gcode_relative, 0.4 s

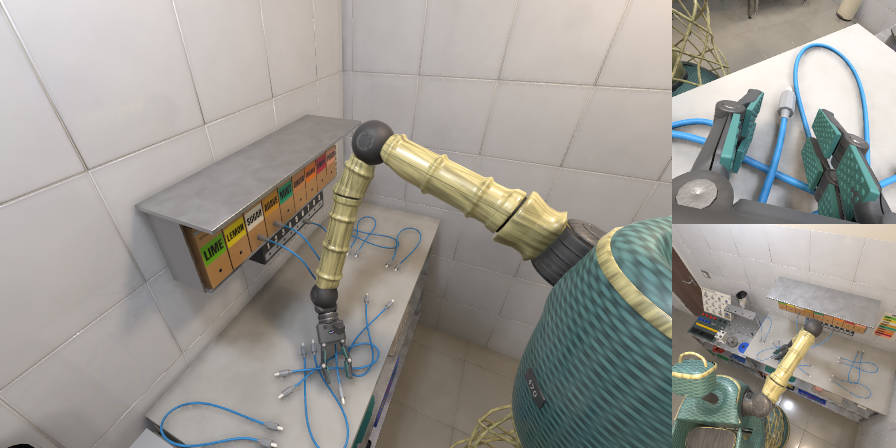R 569 -182 33, -25 76 -61, 95 31 0, 50. Base. Camera 501 319 919, 10 -81 -57, -99 -10 -2

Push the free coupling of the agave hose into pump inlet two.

G91 G1 X-4.9 Y16.2 Z-1.3 A0.0 B0.0 C0.5 S25.8
